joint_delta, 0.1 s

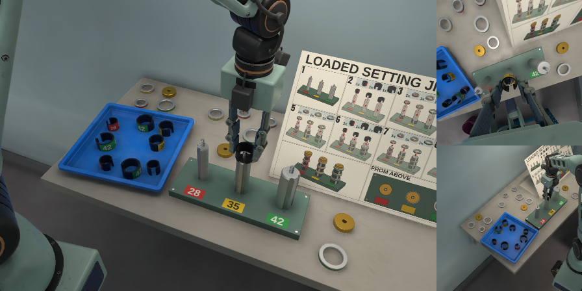R joints 44 19 5 109 -2 51 -24, 375 -289 161, 1 -1 -100, -25 -97 1, 38. Torso joints 347. Base. Camera -133 -333 653, 70 14 -70, 22 -98 2

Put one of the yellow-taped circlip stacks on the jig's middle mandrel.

R499504500502500494502462
